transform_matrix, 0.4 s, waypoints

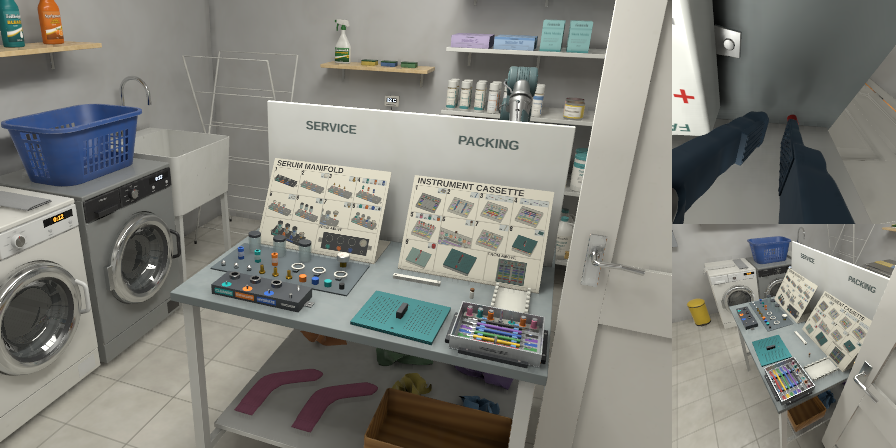R 795 -123 63, 46 10 -88, 29 92 26, 19. Base. Camera 2561 -642 786, -93 -5 -37, -6 100 2
matrix: -0.839 0.289 0.462 0.795 0.375 0.921 0.103 -0.123 -0.396 0.259 -0.881 0.063; gripper: 0.019
base: 0.000 0.000 0.000

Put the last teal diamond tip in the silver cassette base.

matrix: -0.848 0.242 0.472 0.813 0.323 0.941 0.097 -0.143 -0.421 0.234 -0.876 0.033
